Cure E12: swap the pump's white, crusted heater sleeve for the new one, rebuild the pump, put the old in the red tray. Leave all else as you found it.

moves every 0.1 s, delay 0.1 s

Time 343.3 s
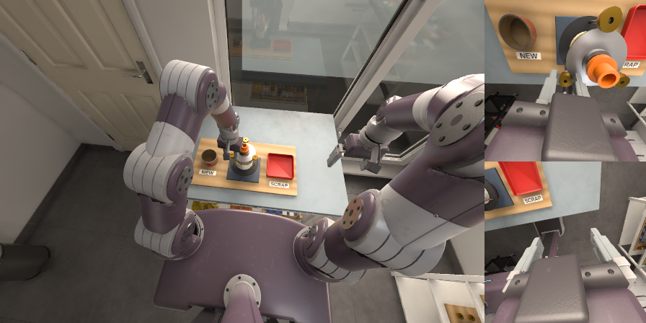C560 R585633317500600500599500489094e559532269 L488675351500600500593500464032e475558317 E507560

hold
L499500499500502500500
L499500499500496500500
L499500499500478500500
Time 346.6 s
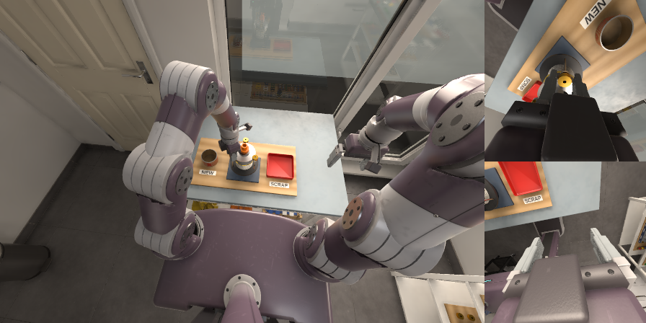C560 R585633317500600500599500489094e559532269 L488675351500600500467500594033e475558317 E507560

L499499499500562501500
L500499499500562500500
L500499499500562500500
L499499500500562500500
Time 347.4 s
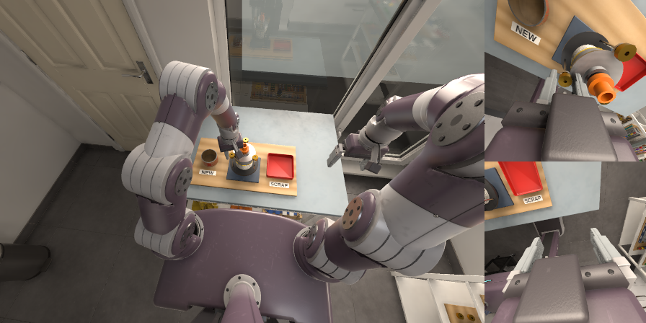C560 R585633317500600500599500489094e559532269 L488675351500600500599500513033e475558317 E507560

L500499499500561501500
L499500499501561500500
L499499499501562500500
L499499499500562501500
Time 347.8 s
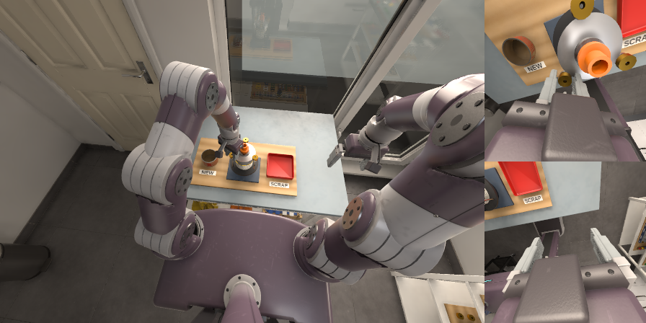C560 R585633317500600500599500489094e559532269 L488675351500600500573500432033e475558317 E507560

L500499499500562501500
L500500499500561501500
L499500499501562500500
L499499499501562500500
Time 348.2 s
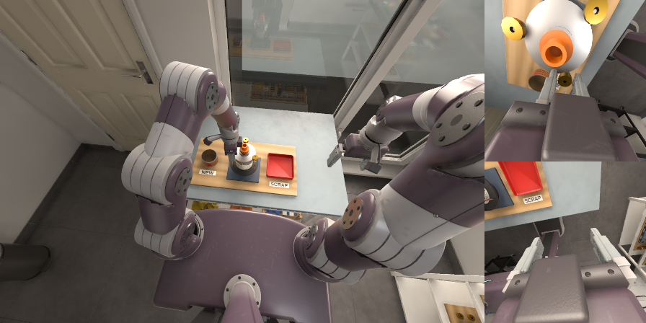C560 R585633317500600500599500489094e559532269 L488675351500600500494500400033e475558317 E507560

L499499499500562500500
L499499499500562501500
L499499499501562501500
L500499499501562500500
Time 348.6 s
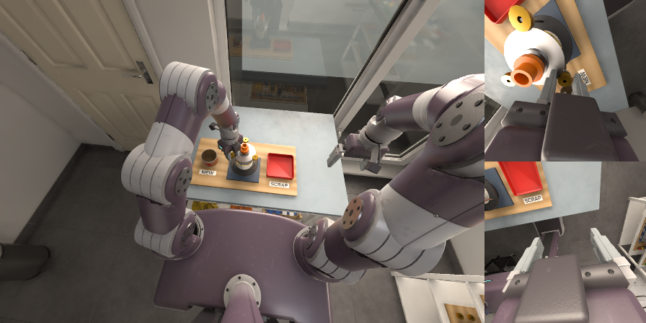C560 R585633317500600500599500489094e559532269 L488675351500600499418500442033e475558317 E507560

L500499499500548500467
L499499499500525500500
hold
hold
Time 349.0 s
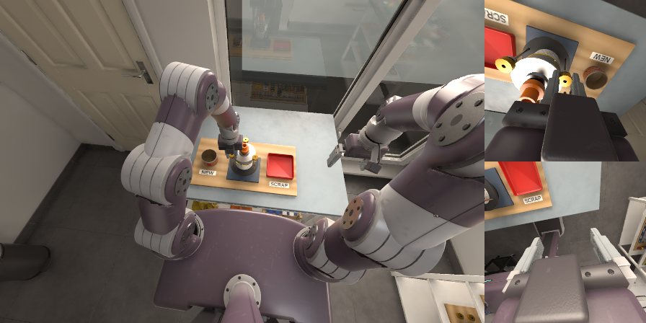C560 R585633317500600500599500489094e559532269 L488675351500600500400500504024e475558317 E507560

L499499499500486500500
L499499499500463500500
L499499499500446500500
Re499500500 L499499499500439499500e501498503
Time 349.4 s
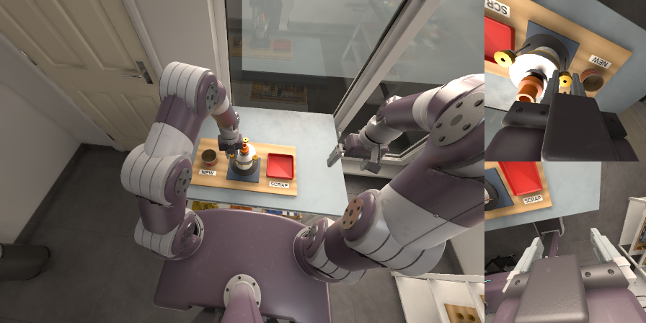C560 R585633317500600500599500489094e559532269 L488675351500600500402500482024e475558317 E507560

L499499499500438499500
L499499499500438499500
L499499499500438499500
L499499499500438499500
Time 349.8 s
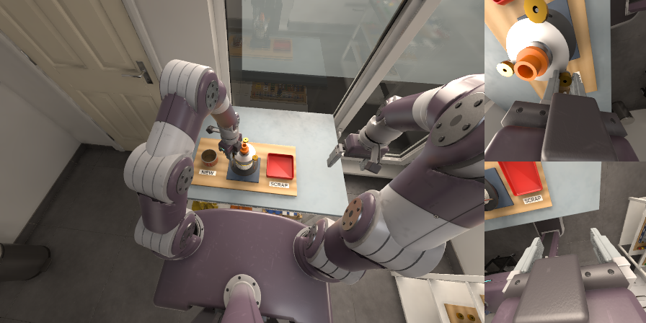C560 R585633317500600500599500489094e559532269 L488675351500600500451500413024e475558317 E507560

L499499499500438499500
L499499499500438499500
L499499499500438499500
L499499499500438499500
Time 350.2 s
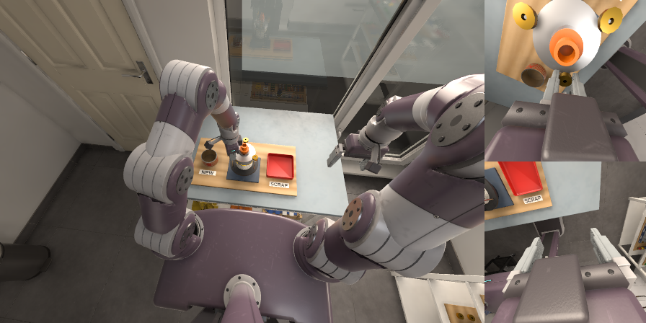C560 R585633317500600500599500489094e559532269 L488675351500600500536500407024e475558317 E507560

L499499499500438499500
L499499499500438499500
L499499499500438499500
L499499499499438499500
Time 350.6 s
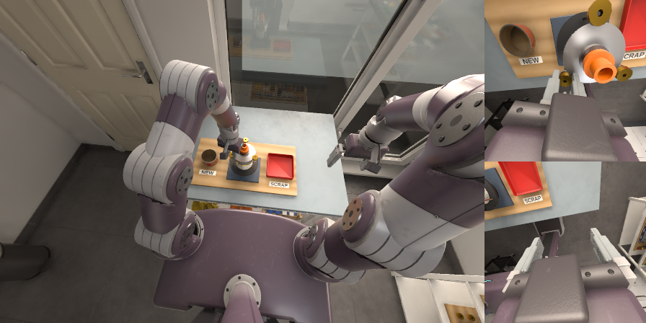C560 R585633317500600500599500489094e559532269 L488675351500600501595500469024e475558317 E507560

L499499499499438499500
L499499499500438499500
L499499499500438499500
L499499499500438499500
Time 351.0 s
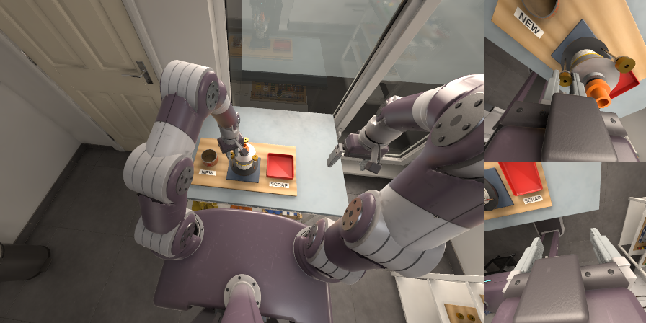C560 R585633317500600500599500489094e559532269 L488675351499600500584501554024e475558317 E507560

L499499499500438499500
L499499499501438499500
L499499499501438499500
L499499499500438499500
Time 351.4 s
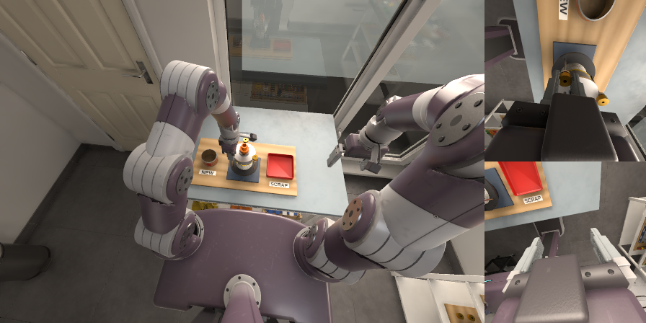C560 R585633317500600500599500489094e559532269 L488675351500600499511501599024e475558317 E507560

L499499499500438499500
L499499499500438500500
L499499499500451500500
L499499499500475500500
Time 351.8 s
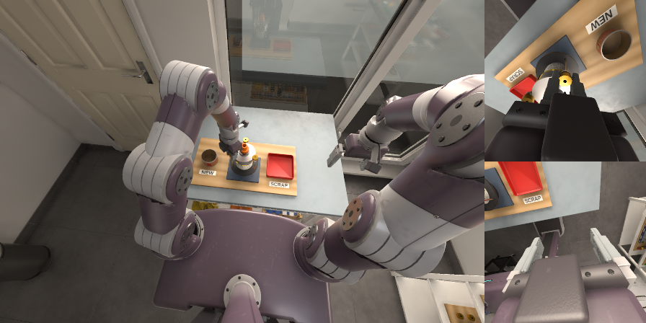C560 R585633317500600500599500489094e559532269 L488675351500600499430500571024e475558317 E507560

hold
L499499499500499500500
hold
hold
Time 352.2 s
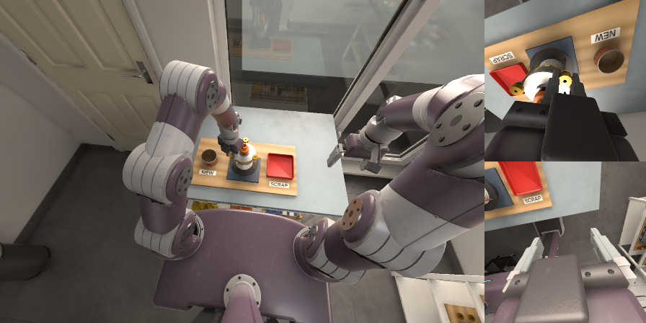C560 R585633317500600500599500489094e559532269 L488675351500600500416500554024e475558317 E507560

L499499499500500500510
L499499499500500500509
hold
hold
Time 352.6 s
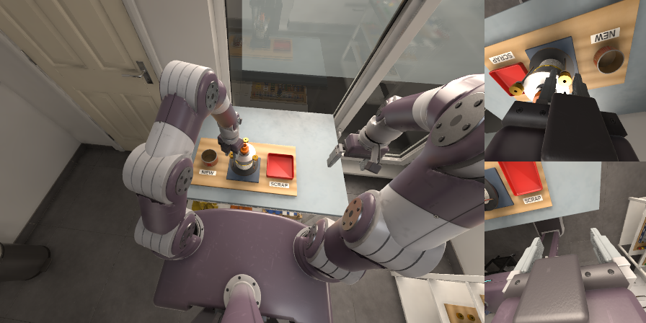C560 R585633317500600500599500489094e559532269 L488675351500600500416500554033e475558317 E507560

L499500499500514500500
L499500499500537500500
L499499499500554500500
L500499499501561500500
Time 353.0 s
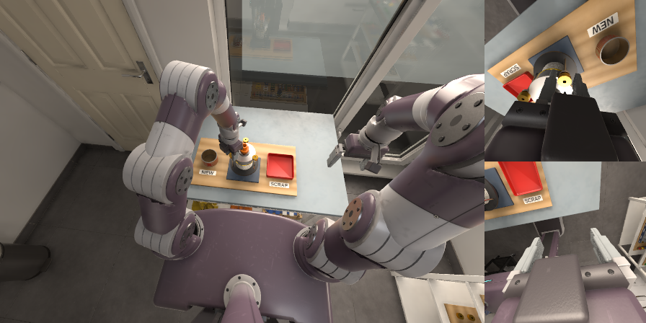C560 R585633317500600500599500489094e559532269 L488675351500600499438500579033e475558317 E507560

L500499499501562500500
L499499499500562500500
L499499499500562501500
L499499499500562501500
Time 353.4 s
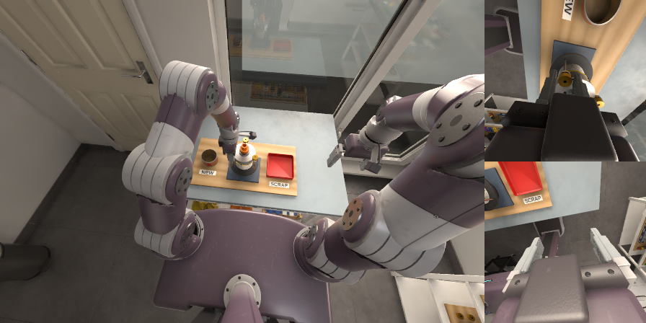C560 R585633317500600500599500489094e559532269 L488675351500600500522500598033e475558317 E507560

L500499499500562500500
L500499500500562500500
L499500500501561500500
L499500499501561501500
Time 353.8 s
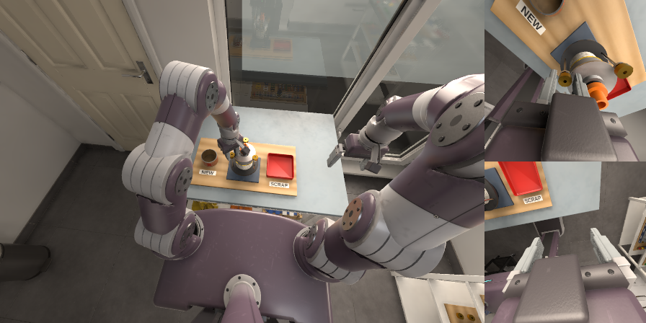C560 R585633317500600500599500489094e559532269 L488675351500600500589500545033e475558317 E507560

L499499499500562501500
L500499499500562501500
L500499499500562500500
L500499499500562500500
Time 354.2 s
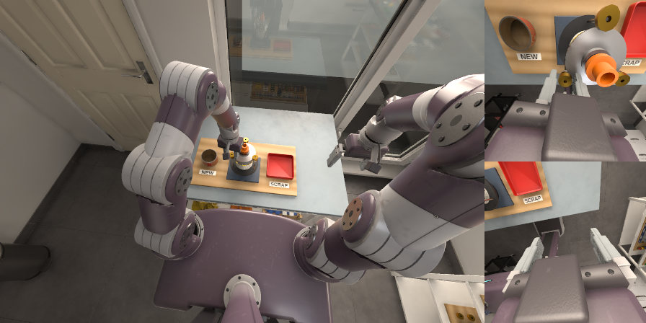C560 R585633317500600500599500489094e559532269 L488675351500600500591500460033e475558317 E507560

L499499499500562500500
L499499499501562501500
L499499499501562501500
L499499499501562501500
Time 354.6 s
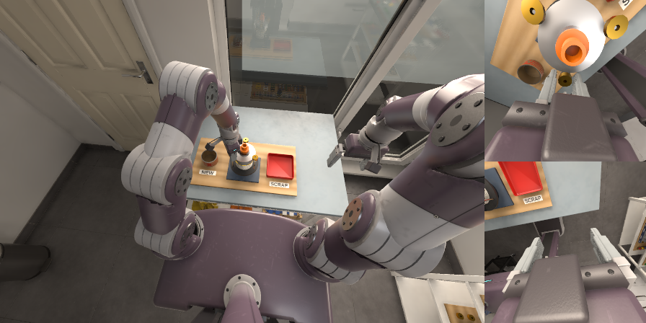C560 R585633317500600500599500489094e559532269 L488675351500600500526500403033e475558317 E507560

L499500499500561500500
L500500499500562500500
L500499499500562501500
L499499499501562501500
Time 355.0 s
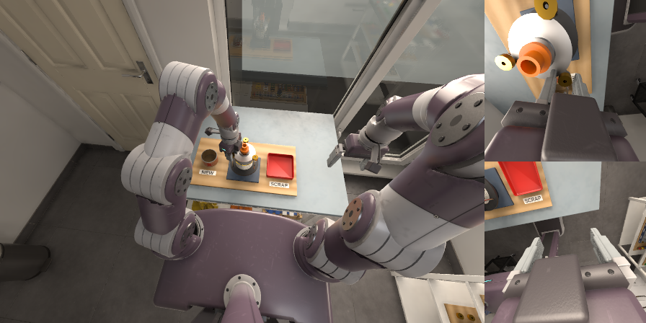C560 R585633317500600500599500489094e559532269 L488675351500600500442500419033e475558317 E507560

L499499499501562500500
L499499499500562500500
L499499499500548500467
L499500499500525500500
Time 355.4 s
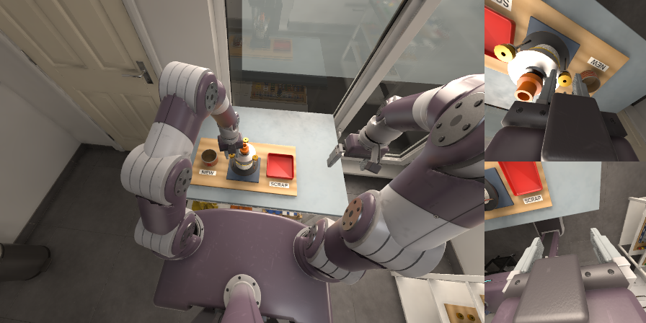C560 R585633317500600500599500489094e559532269 L488675351500600500400500492033e475558317 E507560

hold
hold
L499500499500487500500
L499500499500463500500
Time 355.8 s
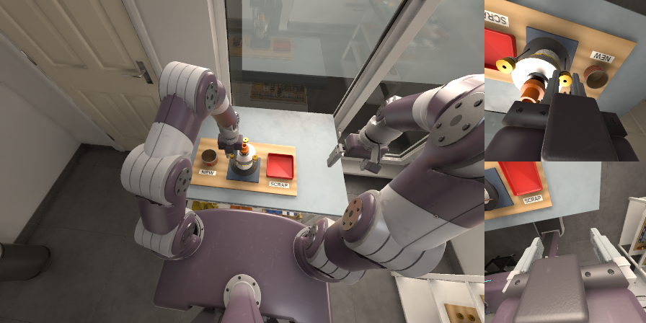C560 R585633317500600500599500489094e559532269 L488675351500600500400500503024e475558317 E507560

L499500499500445500500
L499500499500439500500
L499500499500438499500
Re500500499 L499500499500438499500e501498503
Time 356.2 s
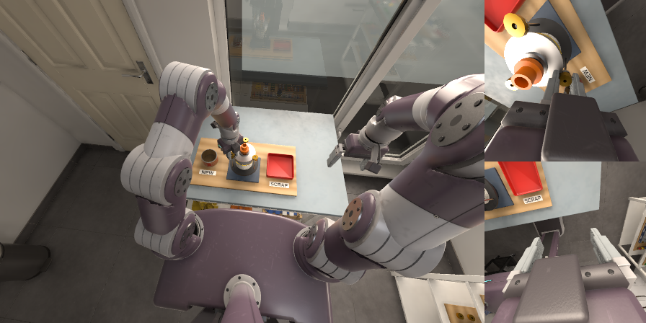C560 R585633317500600500599500489094e559532269 L488675351500600500425500434024e475558317 E507560

L499500499500438499500
L499500499500438499500
L500500499500438499500
L500500499500438499500
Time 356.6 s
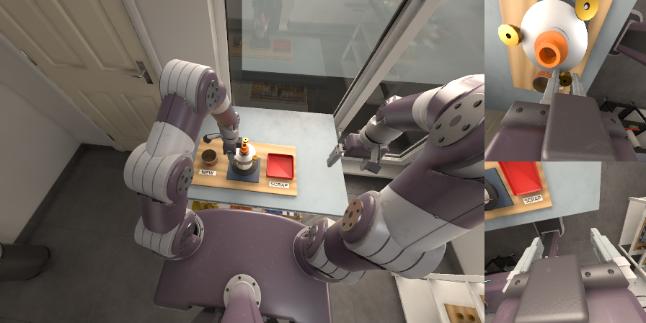C560 R585633317500600500599500489094e559532269 L488675351499600500505500400024e475557317 E507560

L499500499500439499500
L499500499500438499500
L499500499500438499500
L499500499501438499500
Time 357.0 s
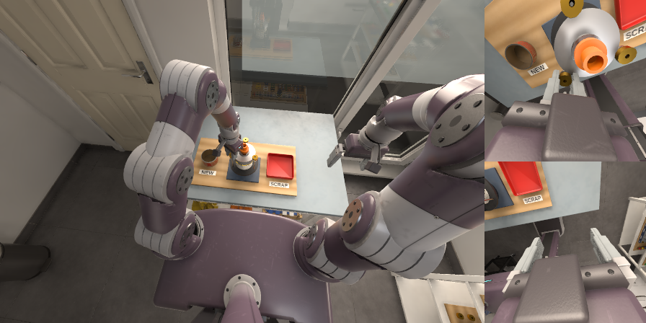C560 R585633317500600500599500489094e559532269 L488675351499600500580500440024e475558317 E507560

L499500499501438499500
L499500500500438499500
L499500499500439499500
L499500499500438499500
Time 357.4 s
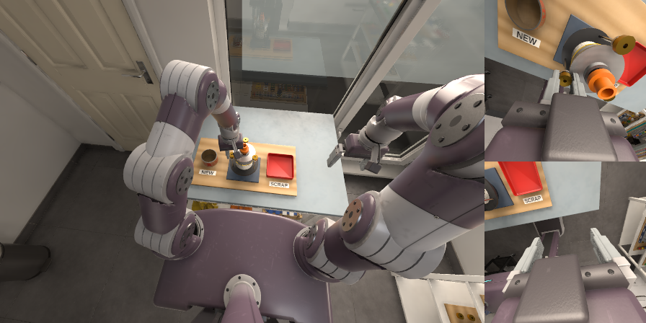C560 R585633317500600500599500489094e559532269 L488675351499600500597501524024e475558317 E507560

L499500499500438499500
L499500499501438499500
L499500499501438499500
L499500499501438499500
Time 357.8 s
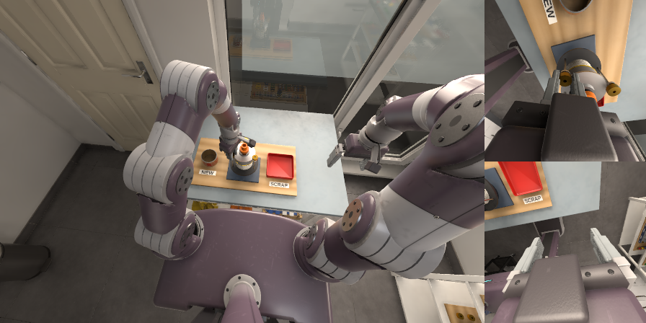C560 R585633317500600500599500489094e559532269 L488674351499600499543501590024e475558317 E507560

L499500499501438499500
L499500499501438499500
L499500499501438499500
L499500499500438499500
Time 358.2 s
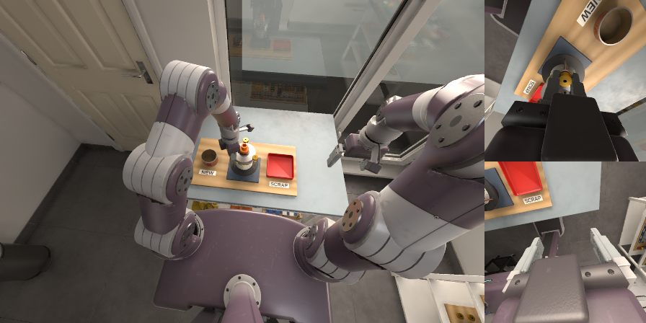C560 R585633317500600500599500489094e559532269 L488674351499600499457500590024e475558317 E507560

L499500499500452499500
L499500499500475500500
hold
hold
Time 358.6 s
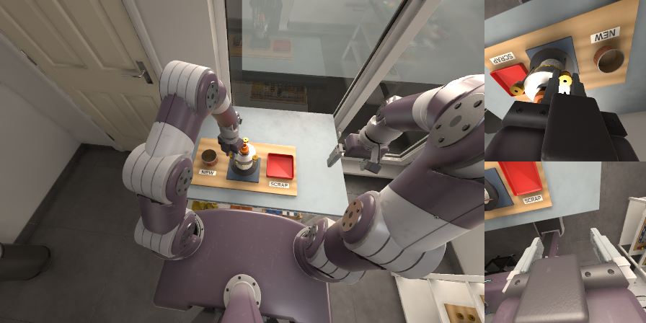C560 R585633317500600500599500489094e559532269 L488674351500600499416500554024e475558317 E507560

hold
L499500499500500500510
L499500499500500499509
hold
L499499499
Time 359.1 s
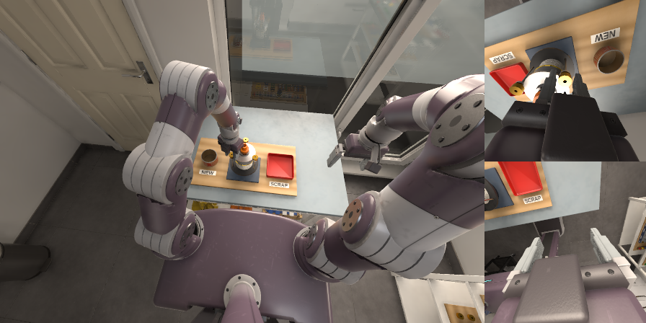C560 R585633317500600500599500489094e559532269 L488675351500600499416500554033e475558317 E507560

L499499499501514500500
L499499499501537501500
L500499499501554501500
L500499499500560500500
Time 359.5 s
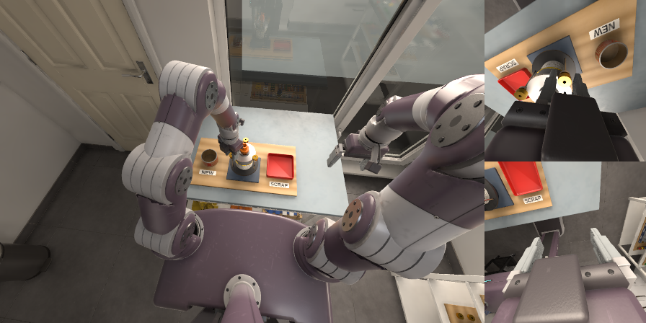C560 R585633317500600500599500489094e559532269 L488675351500600500431500572033e475558317 E507560

L500499499500562500500
L499499500500562501500
L499499500501562501500
L499499499500562500500
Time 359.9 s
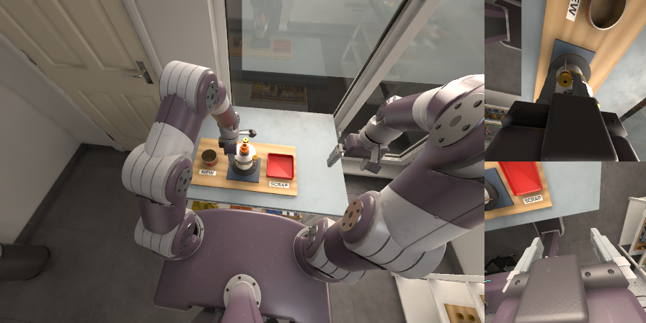C560 R585633317500600500599500489094e559532269 L488675351500600500511500599033e475558317 E507560

L499499499500562500500
L500499499500562500500
L500499499500561501500
L500499499501562501500
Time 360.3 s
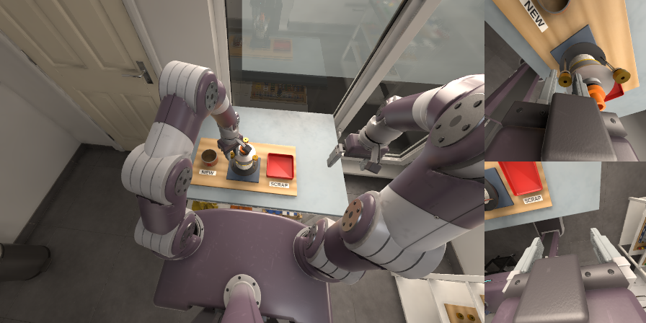C560 R585633317500600500599500489094e559532269 L488675351500600500584500554033e475558317 E507560

L499499499501562500500
L499499499500562500500
L499500499500562501500
L499500499500561501500
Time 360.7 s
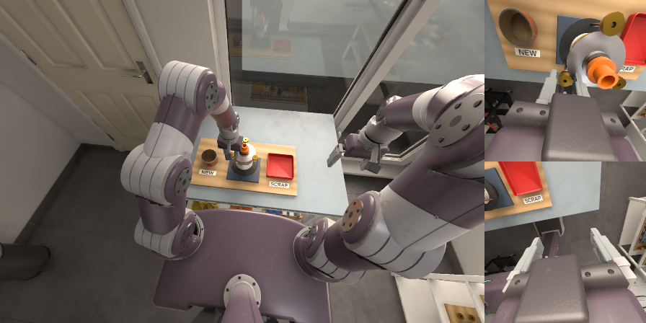C560 R585633317500600500599500489094e559532269 L488674351500600500595500469033e475558316 E507560

L499499499500561501500
L500499499500562500500
L500499499501562500500
L499500499501562500500
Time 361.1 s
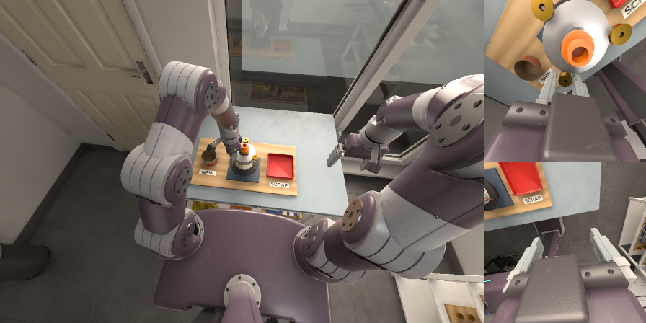C560 R585633317500600500599500489094e559532269 L488674351500600500537500407033e475558316 E507560

L499499499501562501500
L499499499500562501500
L500499499500562501500
L499500499500562500500
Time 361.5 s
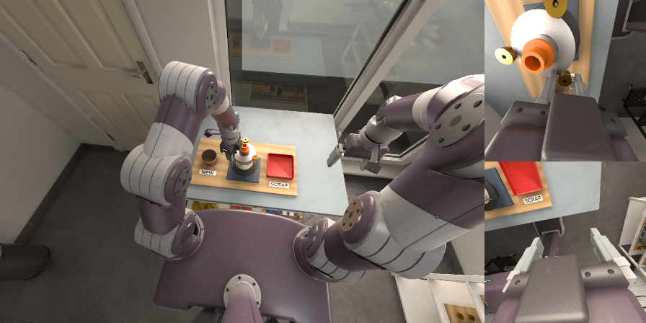C560 R585633317500600500599500489094e559532269 L488674351500600500451500413033e475558316 E507560

L499500499501562500500
Re500500499 L499499499501562500500e501498503
L500499499501548501467
L500499499500525500500
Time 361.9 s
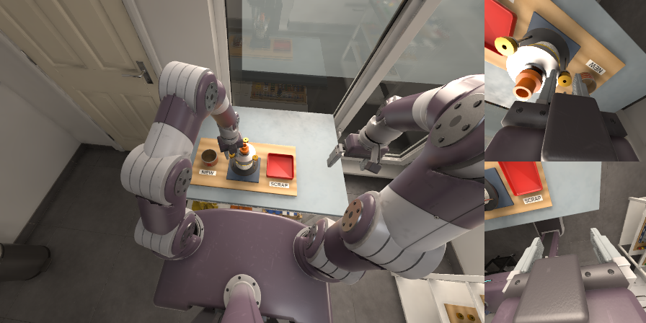C560 R585633317500600500599500489094e559532269 L488675351500600500401500483033e475558317 E507560

hold
hold
L499499499500486500500
L499499499500463500500
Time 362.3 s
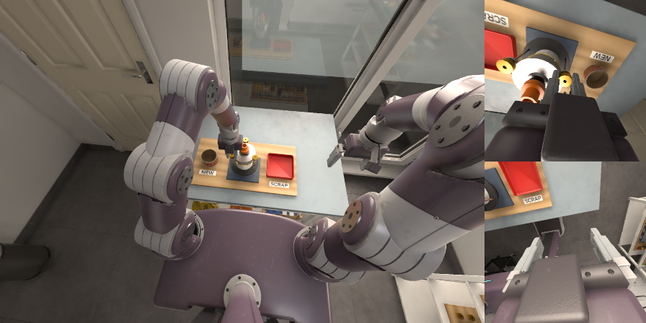C560 R585633317500600500599500489094e559532269 L488674351500600500400500505024e475557317 E507560

L499499499500445499500
L499499499500439499500
L499499499500438499500
L499499499500438499500
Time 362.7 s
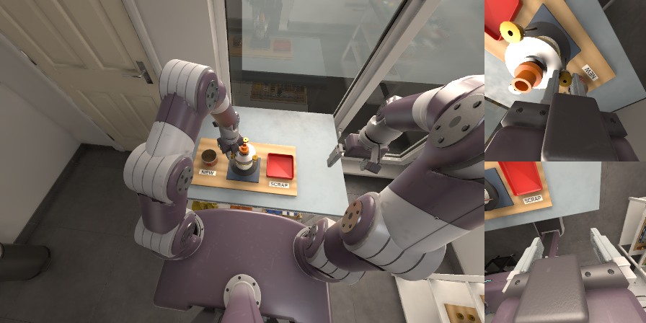C560 R585633317500600500599500489094e559532269 L488674351500600500418500442024e475557317 E507560

L499499499500438499500
L499499499500439499500
L499499499500438499500
L499499499500438499500
